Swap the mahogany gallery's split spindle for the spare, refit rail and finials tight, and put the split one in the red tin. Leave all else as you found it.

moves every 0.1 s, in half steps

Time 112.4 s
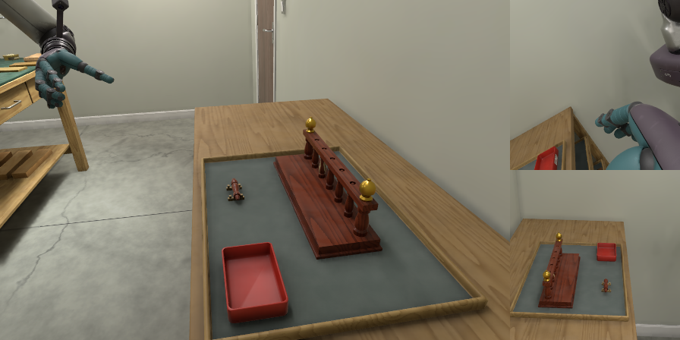C529 R417535404584540463462495408096t515488623i521606624m504606625r487607622l472604602e350452404

R500498497
B504501497
B514504488
R501500499 B527507476
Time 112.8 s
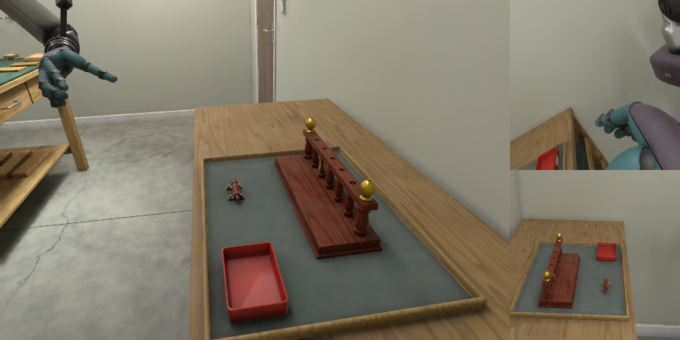C529 R421535404583540462460495408096t515488623i521606624m504606625r487607622l472604602e353452406

B540510465
B551512456
B558513450
B561514447
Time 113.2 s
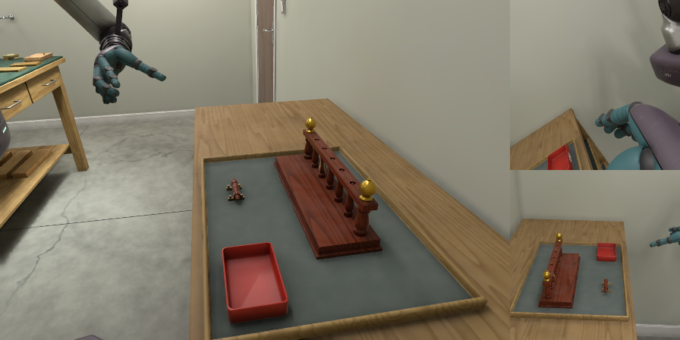C529 R447535408577540451448495415096t515488623i521606624m504606625r487607622l472604602e377452417

B561514447
B557513449
B551511455
B541509463
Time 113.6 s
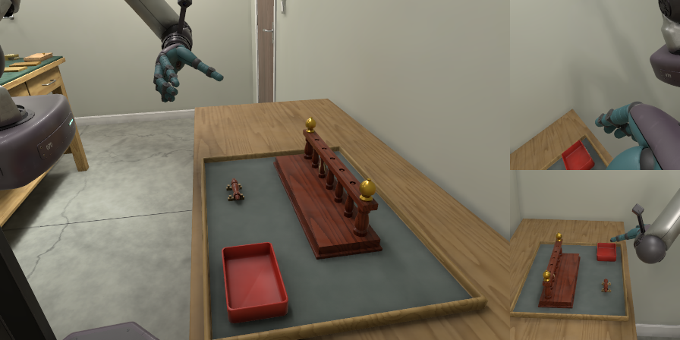C529 R475535407569540440436494423096t515488623i521606624m504606625r487607622l472604602e407452426

B529507474
B515504486
hold
hold
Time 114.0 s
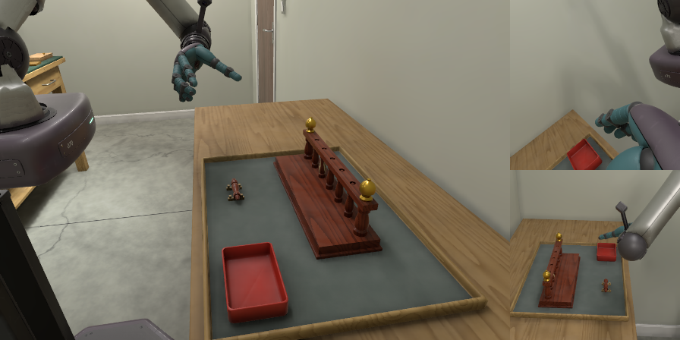C529 R481535406567540438434495425096t515488623i521606624m504606625r487607622l472604602e418452428

hold
hold
hold
hold
